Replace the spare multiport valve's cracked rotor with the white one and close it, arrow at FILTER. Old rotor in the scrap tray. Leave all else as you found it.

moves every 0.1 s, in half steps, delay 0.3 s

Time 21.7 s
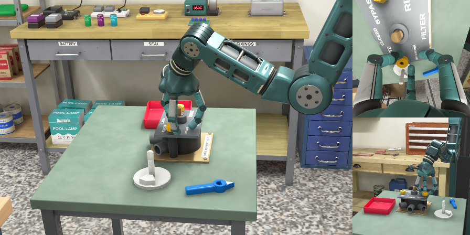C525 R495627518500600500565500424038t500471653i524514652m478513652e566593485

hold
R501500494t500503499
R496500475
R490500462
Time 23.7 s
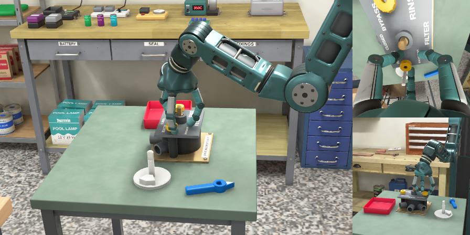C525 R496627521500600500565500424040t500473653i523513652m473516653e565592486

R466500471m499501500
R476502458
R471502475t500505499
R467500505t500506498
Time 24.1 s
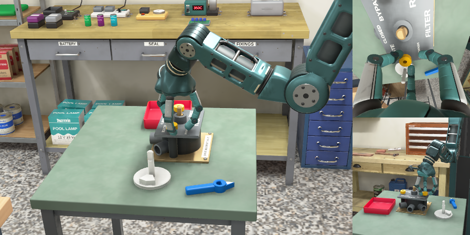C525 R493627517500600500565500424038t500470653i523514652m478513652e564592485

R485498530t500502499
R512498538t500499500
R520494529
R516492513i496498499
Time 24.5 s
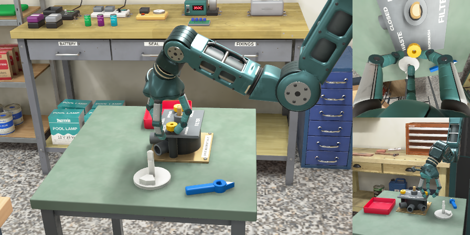C525 R487628514500600500565500424037t500474652i525514653m477513652e559590484

R510494503i499499500
R504500499t500503500i497498500m502499501
Rt500505500i496498500m503498500
R500504500t500505500i496497500m504498500
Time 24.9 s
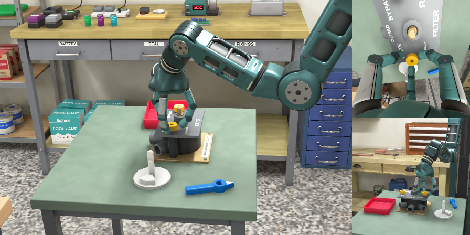C525 R490626519500600500565500424037t500473652i524514652m477513652e561591486

Rt500505500i496497500m505497500
Rt500505500i496498500
Rt500505500i496497500m501499500
Rt500501500i499500500
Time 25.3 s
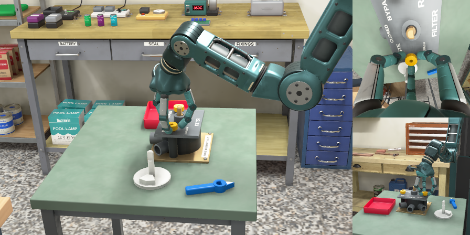C525 R490627519500600500565500424029t500477652i520511652m480512652e561591486

Rt500506497i492495496m509495496
R500502500t500510495i487492493m515491493
Rt500511495i486492493m515491493
R500496500
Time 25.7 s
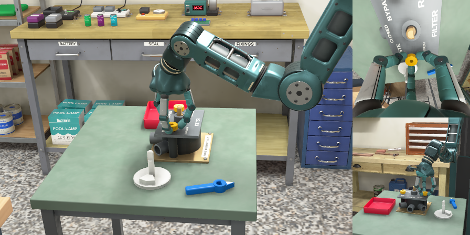C525 R490627519500600500565500424026t500480653i518510653m481511653e561591486

R500494500m514492493
hold
R500498500
hold
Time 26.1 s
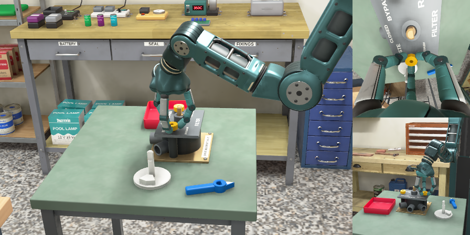C525 R490627519500600500565500424023t500481652i517510652m482510652e561591486

hold
R502484500500502500500
R506468499500504500500
R521468493500510500500
R541476486500514500500
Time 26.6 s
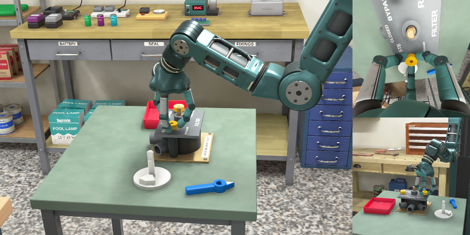C525 R490626519500600500565500424023t500481652i517510652m482510652e561591486

R566494478500520500500
R583512470500526500500t500510495i486493492m515491492
R592530469500530500500
R589544471498530498500t500512494i484492491m517490491
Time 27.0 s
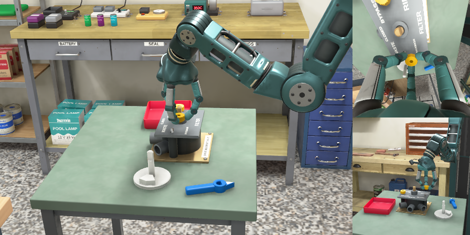C525 R497620517499600500559500419023t500481652i517510652m482510652e563591485

R581558472498530498500t500510495i486493493m515491492
R570568476500528500500t500509496i487494494m514492493
R553574482500526500500i487494494
R536574487500524498500i487494494
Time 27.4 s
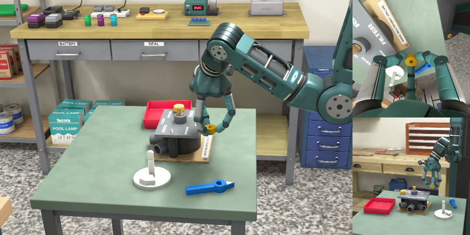C525 R516627510499600500539500408022t500481652i517510652m482510652e580596479

R519560493500516498500
R506540499500508500500t500507497i490495495m511494495
R498522500t500502499i497498499m504498499
R498510500t500499500i501500500m499500500
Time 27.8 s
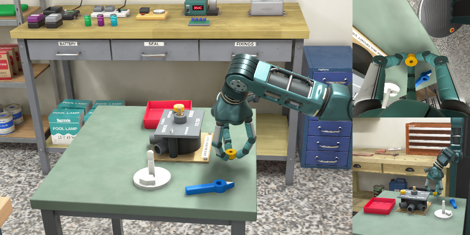C525 R527643506500600500521500402023t500481652i517510652m482510652e594597475

Rt500499500i501501500m499501500
Rt500498500i501501500m498501500
Rt500498500i502501500m498501500
Rt500495500i504503500m496502500
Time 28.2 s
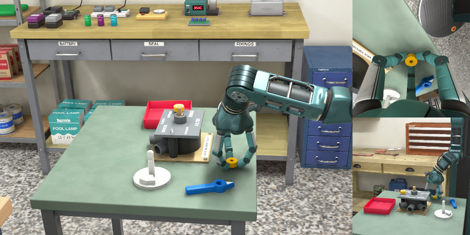C525 R527648506500600500519500402025t500480652i518510652m481511653e595597475

Rt500495500
R500496500
R500482500i502501500
R498464502500504500500
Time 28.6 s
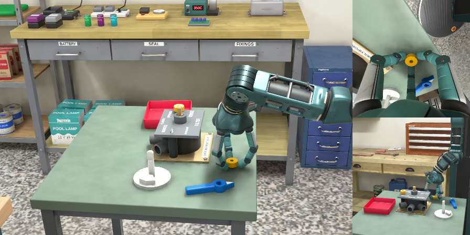C525 R527648506500600500519500402030t500477652i520511652m479512653e595597475

R492442511500514500500
R482426524500524500500
R470424540500528498500
R462428551498530498500
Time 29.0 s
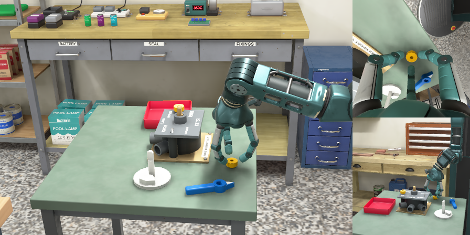C525 R527643506499600500518500402037t500473652i523513652m476514653e594597475

R457434558498530500500
R452442564500530500500
R449450567502530498500
R447456571500532498500
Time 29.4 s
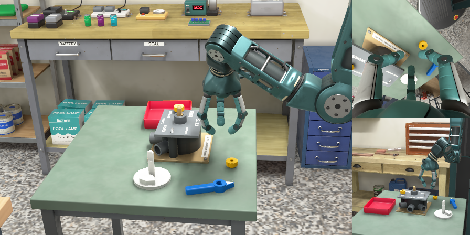C525 R520625516499600499495499400037t500473652i523513652m476514653e579596480

R444464575500532500500
R442476574502530500500
R447494571502528500500
R452510564500526500500
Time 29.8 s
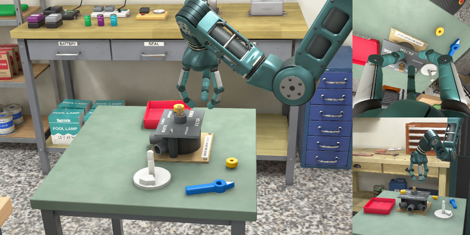C525 R509615531500600499471499404037t500473652i523513652m476514653e559590490

R465530547500522500500
R477544531502518502500t500502500i497498500m504498499
R487554516502514502500t500504500i496498500m505497499
R495552505502510500500i496498500
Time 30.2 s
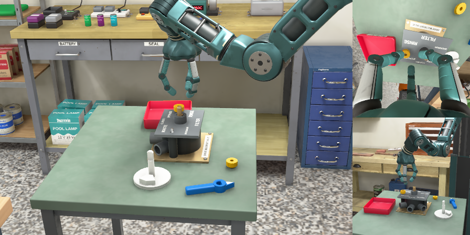C525 R497615546500600499452500412037t500473652i523513652m476514653e545579500

R500538500t500504500i496498500m504498500
R500524498t500504500i496498500m504498500
R500512498t500504500i496498500m499500500
Rt500504500i501500500
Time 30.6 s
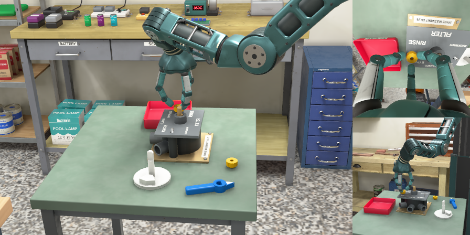C525 R495626549500600500444500417029t500477652i520511652m481511652e542576503

Rt500499500i498499499m502499499
R500502500t500512494i483490491m519489491
R500502500500496500500t500522487i470483479m532482479
R500500500500484500500t500522488m530483480
R502500500500468500500t500519490i473485483m527485483
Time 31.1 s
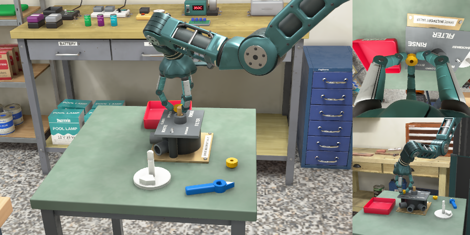C525 R495628549500600500444500417026t500480652i519511653m480512652e543577503

R502500500500456500500
R502498500500448500500i474485483
R502500500500446500500t500522487i471483479m530483479
R502500500500448500500t500517491i477487486m523487486
